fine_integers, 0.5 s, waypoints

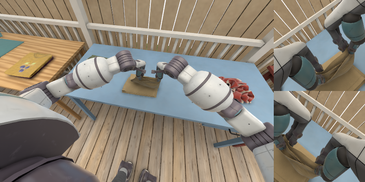R 647 73 967, 5 8 -100, 93 36 7, 0, tips 20 41 152, 30 56 153, 7 58 153. L 617 193 966, 6 -6 -100, -100 4 -6, 0, tips 22 -41 153, 30 -61 154, 4 -58 153. Base. Head 22 55. Camera 132 27 1508, 53 21 -82, 37 -93 0
64749,7314,96728,-17752,-25818,-1382,0,1978,4150,15234,2984,5645,15280,743,5779,15303,61740,19293,96615,-21749,22630,-1336,0,2211,-4062,15307,3005,-6083,15435,385,-5842,15340,0,0,0,3826,9585

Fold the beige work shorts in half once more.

58882,6332,88962,-17726,-25817,-1363,0,2259,5451,14833,2945,4966,14984,625,5426,15151,55737,18258,88895,-21721,22625,-1327,0,2582,-7602,13814,2786,-3717,14260,658,-4901,14754,12,-1,1,3815,9586
